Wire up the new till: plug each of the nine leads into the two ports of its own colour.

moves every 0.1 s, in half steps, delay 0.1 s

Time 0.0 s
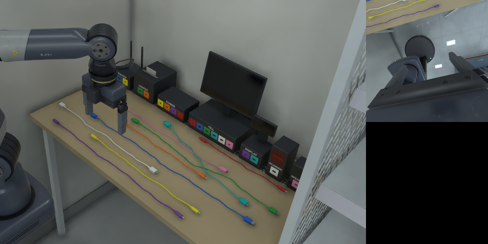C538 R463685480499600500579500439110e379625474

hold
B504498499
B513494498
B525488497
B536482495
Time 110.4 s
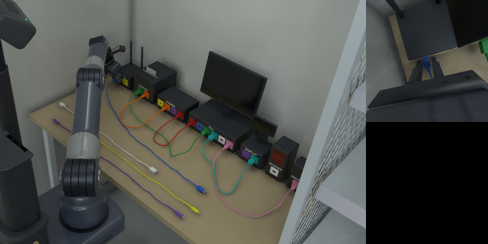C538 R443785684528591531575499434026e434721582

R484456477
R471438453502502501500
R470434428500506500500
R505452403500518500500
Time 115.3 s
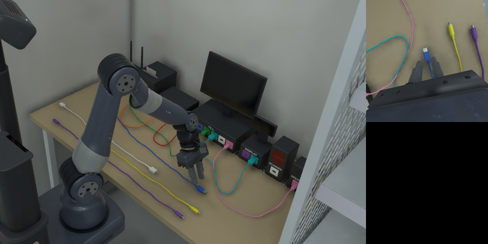C538 R534785529527593475433500426026e468669513

R509536489
R507526493500502500474
R503514495
hold
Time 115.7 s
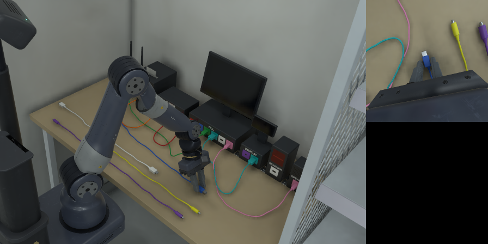C538 R536792527526593474431500428016e475672516

hold
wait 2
R499476502
R498452506500496500500
R494440527500482500500
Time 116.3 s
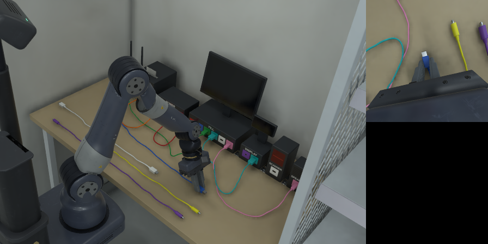C538 R536789528527593474431500427015e471670514

R490442553500464500500
R488456578500444500500
R486474596500432500500
R484486602500428500500
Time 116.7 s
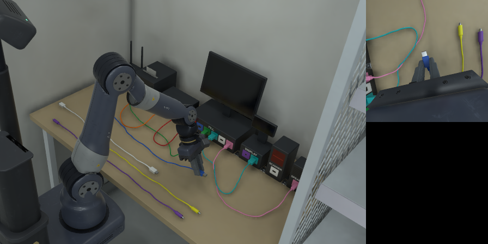C538 R534779538532593482452500413015e464667513

R483490603500426500500
R483494603502424501500
R483498603502426501500
R482500605502426501500
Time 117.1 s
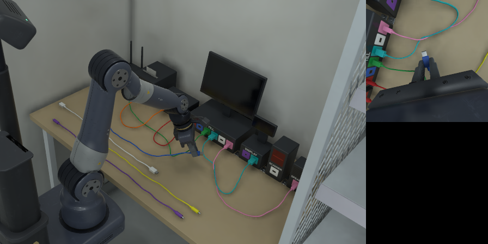C538 R531777560537593501504499400015e462667516

R480504604502426501500
R480506601502428501500
R485510597502432501500
R499520583500450500500
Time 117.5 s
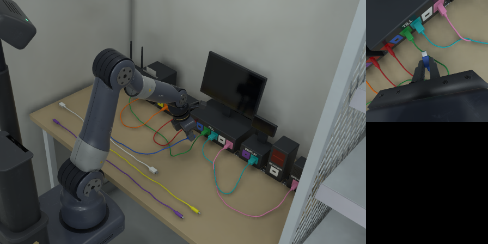C538 R526778583530593520556500417015e464670522

R515530565500470500500
R524532544
R521526526503496499500
R511514512
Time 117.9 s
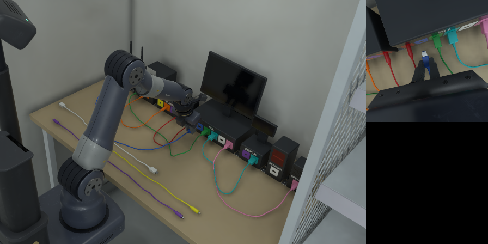C538 R529784598524593527575500434015e472676533

hold
hold
hold
hold
hold
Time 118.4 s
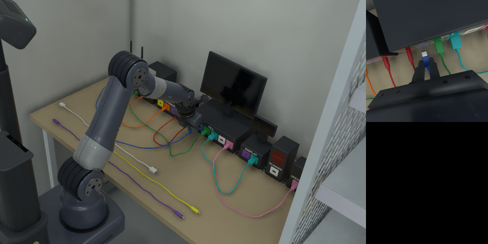C538 R530785599524593528576500435015e472677533

R507498507
R515498514500502500500
R516498515
R515498514
R513498513501500498500
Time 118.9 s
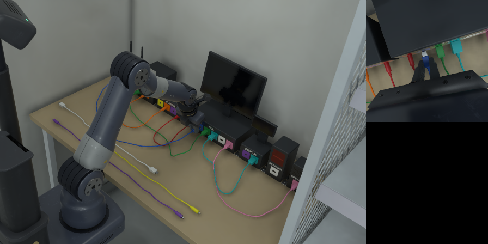C538 R532785602524593528575500434015e474678535

R516498515
R517498518504500498500
R520498520505500496500
R516498515
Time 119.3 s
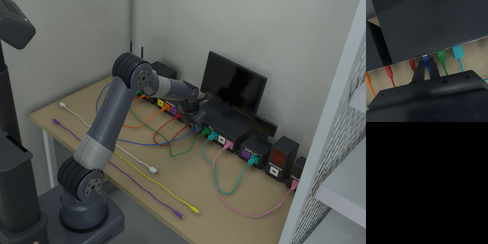C538 R534785604524593527575500434015e475680537

R513498513
R506498506502500497500
R498498496500500500500
R496498495
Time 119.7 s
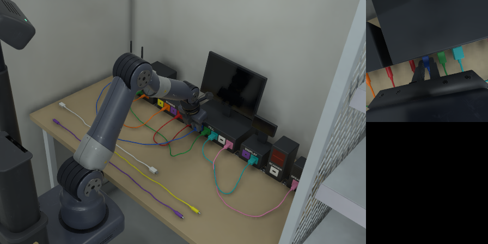C538 R534785604524593527575500434015e475680537

R496498495
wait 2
R499498497
R501498498500500500511
hold
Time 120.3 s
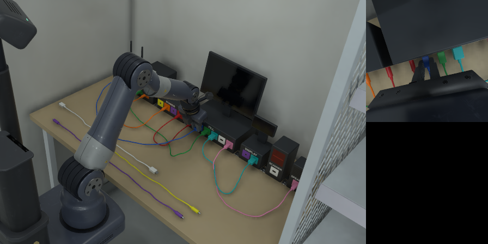C538 R534785604524593527575500434015e475680537

hold
hold
hold
hold
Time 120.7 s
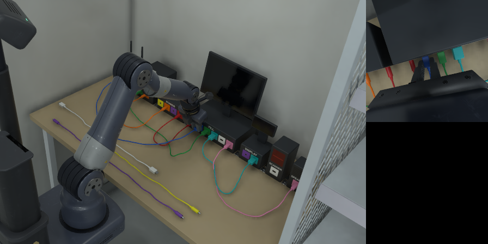C538 R534785604524593527575500434021e475680537

R498494499
R493478493
R485458483
R467442462500504500500
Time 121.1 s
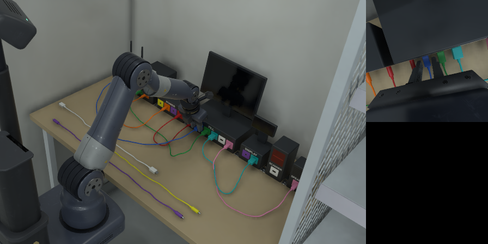C538 R533782603524593527575500434026e473677534

R450436441500512500500
R439456429501534498500
R432482425501558498500
R431500427501570498500
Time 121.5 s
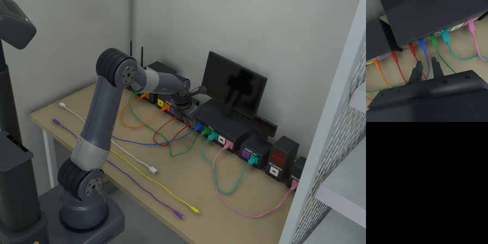C538 R524772593528593525567500426026e463670524

R434504429501574498500
R436504430501574498500
R434504429501576498500
R434506429499576497500
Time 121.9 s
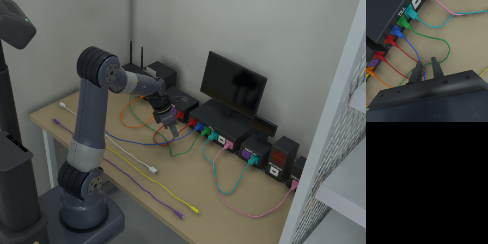C538 R510772577538592508520500402026e452666516

R434506429499574497500
R431506429498574499500
R435508431498572499500
R450516441498558499500
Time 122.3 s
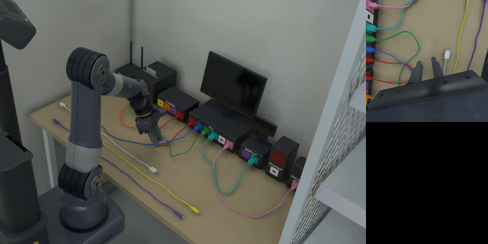C538 R494773560538591483460500409026e446664512

R468526453500542500500
R489534469499524502500
R505532484
R507520493
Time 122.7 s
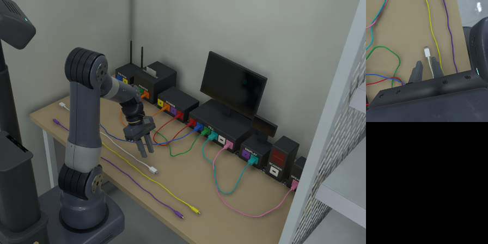C538 R488778552533590473437499422026e447664513

hold
hold
hold
hold
R507514497500502500500
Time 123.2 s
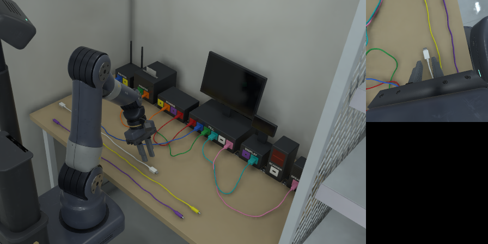C538 R489781551532591472437499422026e448665515

R512528493501504498500
R514538490501504498500
R513538487502502501500
R512534489502502501500
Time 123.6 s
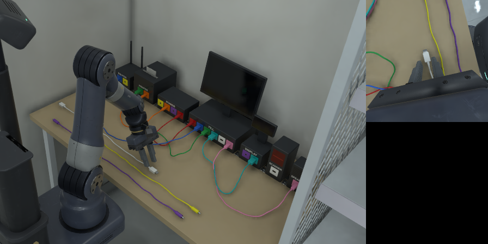C538 R491787549532590472435500424026e450666519

R510524492500502500474
R505512496
hold
hold
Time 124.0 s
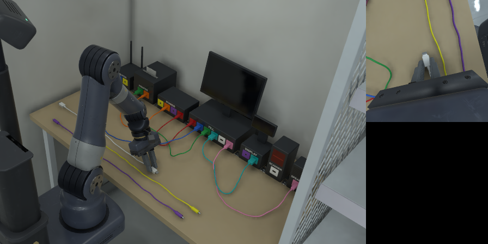C538 R493792548532591472434499425016e453668523

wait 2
R498478499
R502454497500496500500
R521440478501482498500
R548442455500466500500
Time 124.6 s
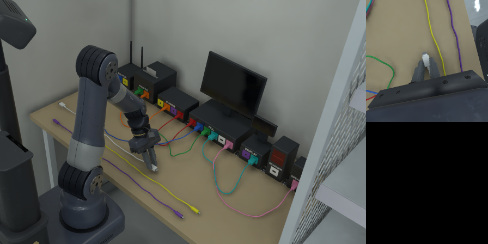C538 R494785548533591473437500423016e450665514

R572458433500450500500
R592476421501440498500
R592488428499440497500
R585492446498446499500
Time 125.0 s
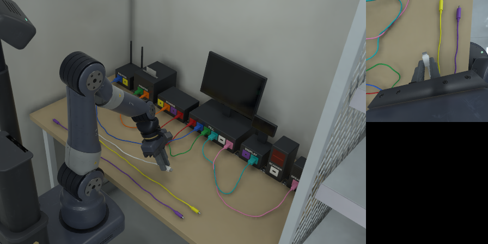C538 R507778535539591486465501406016e445663502

R587494458498450499500
R593494467498452499500
R597494475499454497500
R607496486499454497500
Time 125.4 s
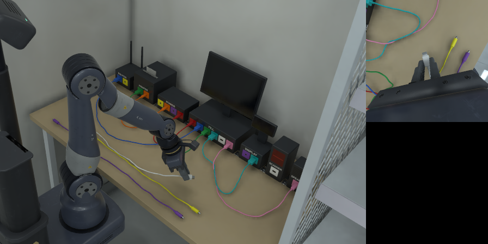C538 R526776526541591501502500400016e448663500

R621498497498452499500
R631502511500450500500
R629502522501452498500
R627502528499456497500
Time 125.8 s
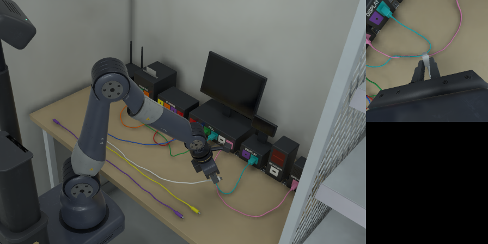C538 R551776526538591515536501407016e467667502

R628502531498456499500
R625504528500458500500
R619506530501460498500
R601514532501470498500
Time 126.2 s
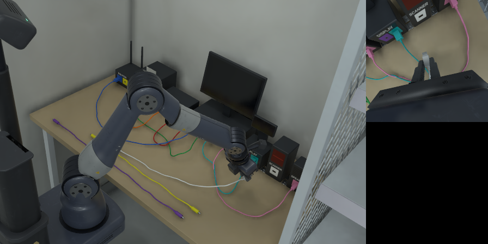C538 R582777532530591528566501425016e495682505

R575524535501482498500
R549528534499490497500
R531526530
R516518520
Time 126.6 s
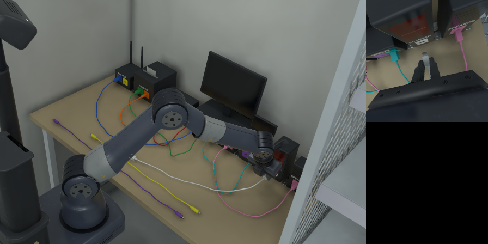C538 R596782539527591532575501434016e505691507

hold
R499498502
hold
hold
hold
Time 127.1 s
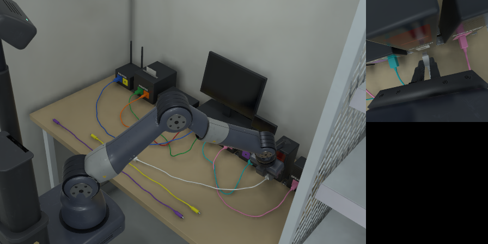C538 R598785542527591532575500434016e508694509

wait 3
R498496499
hold
R498498499
hold
R500498500
R506498509
R512498518
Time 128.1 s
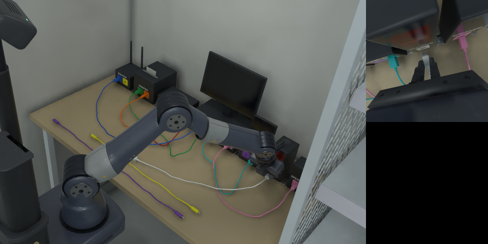C538 R599784542527591532575500434016e507694509

R514498519
R515498517
R516498520504500498500
R518498524
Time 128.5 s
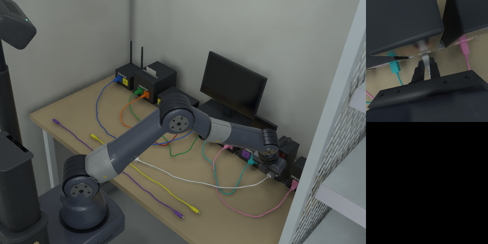C538 R601784544526591531575501434016e510697510

R519498522
R514498516
R502498504503502495500
R495498497499502497500
